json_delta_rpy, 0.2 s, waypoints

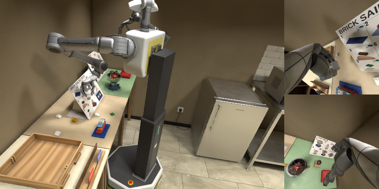R 505 -457 572, 0 0 -100, 100 0 0, 104, tips 9 -10 133, 25 112 135, 7 113 135, -11 113 131. L 326 253 253, -23 15 -96, -56 -83 0, 25, tips 15 -29 134, 25 -70 135, 7 -71 135, -12 -46 60. Base. Camera -535 1144 951, 38 -79 -48, -87 -48 11

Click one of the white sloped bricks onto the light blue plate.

{"right": {"position": {"x": 0.0, "y": -0.2, "z": 0.0}}, "left": {"position": {"x": -48.3, "y": -0.7, "z": -32.5}, "rotation": {"roll": 0.1, "pitch": 0.6, "yaw": -4.8}, "grip": 0.10, "thumb": {"thumb_x": -1.0, "thumb_y": -33.0, "thumb_z": -13.0}, "index": {"index_x": -2.1, "index_y": 17.9, "index_z": -6.0}, "middle": {"middle_x": -0.6, "middle_y": 17.0, "middle_z": -7.6}}, "base": {"forward": 0.0, "left": 0.1, "turn_left": 0.0}}
